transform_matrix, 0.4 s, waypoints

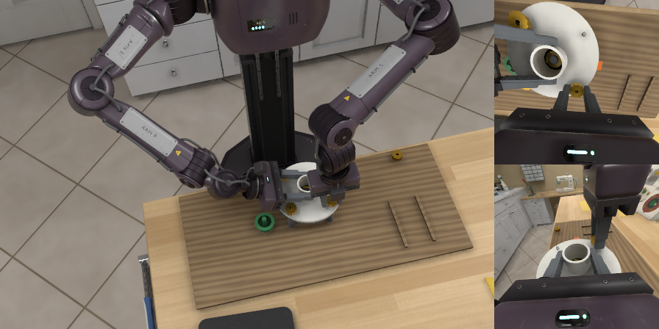R 469 1 112, 3 94 -34, 100 -3 0, 50. L 519 50 112, 0 0 -100, -1 100 0, 27. Base. Camera 1159 -160 1366, -53 2 -85, 17 98 -8
right matrix: 0.007 1.000 0.026 0.469 0.341 -0.027 0.940 0.001 0.940 0.002 -0.341 0.112; gripper: 0.050
left matrix: -1.000 -0.008 0.002 0.519 -0.008 1.000 0.000 0.050 -0.002 0.000 -1.000 0.112; gripper: 0.027
base: 0.000 0.000 0.000

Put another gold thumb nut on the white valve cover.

right matrix: 0.007 1.000 0.027 0.469 0.339 -0.028 0.941 0.001 0.941 0.003 -0.339 0.112; gripper: 0.040
left matrix: -1.000 -0.008 0.000 0.519 -0.008 1.000 0.002 0.049 0.000 0.002 -1.000 0.111; gripper: 0.000
